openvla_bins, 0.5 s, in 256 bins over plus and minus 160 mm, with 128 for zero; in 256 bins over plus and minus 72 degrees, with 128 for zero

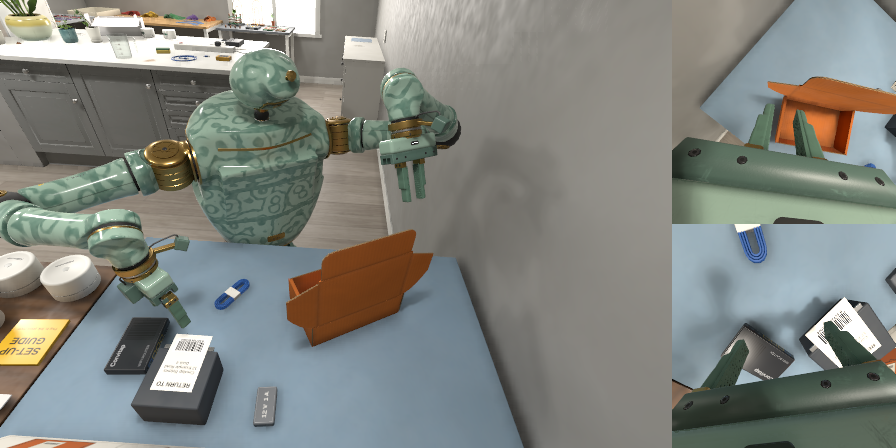R -352 180 668, 11 78 61, 82 28 -51, 98. L 166 -63 679, 17 96 22, -90 24 -36, 26. Base. Camera 690, 5 -78 -63

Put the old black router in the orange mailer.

67 152 127 128 76 104 254 128 128 128 128 128 128 60 128 128 128
